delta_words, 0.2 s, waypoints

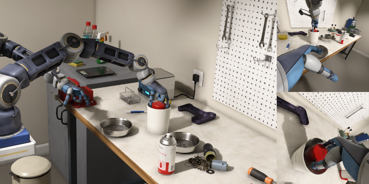R 124 702 1773, 0 100 0, 97 0 -24, 41, tips 12 2 104, 12 74 105, 5 38 52, -8 37 46. L -252 701 1749, 16 53 -83, -98 0 -19, 81, tips 13 11 103, 20 -89 104, 5 -90 105, -8 -34 55. Camera 836, 1 34 94, 100 -4 0

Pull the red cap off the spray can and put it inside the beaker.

R down 28 away 1 close 15t500514500i501486500m500500500r500500500 L right 0t500500499i500499500m500500500r500500500
